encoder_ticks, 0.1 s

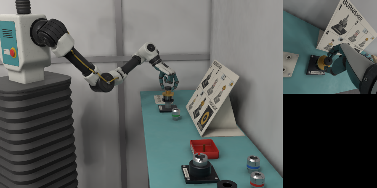R joints 35 12 80 -23 -96 56, 546 -410 126, 0 0 -100, 38 -92 0, 39, tips 15 20 124, 24 74 125, 7 74 125, -10 41 64, -22 40 57. Torso joints 430. Base. Camera -884 -1444 578, 73 63 -27, 65 -76 -2
2444,2181,2955,1788,959,2688,39,15,20,124,24,74,125,7,74,125,-10,41,64,-22,40,57,430,0,0,2048

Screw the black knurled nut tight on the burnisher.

2375,2258,3075,2001,1039,2435,40,15,20,124,24,74,125,7,74,125,-10,41,65,-22,40,59,430,0,0,2048
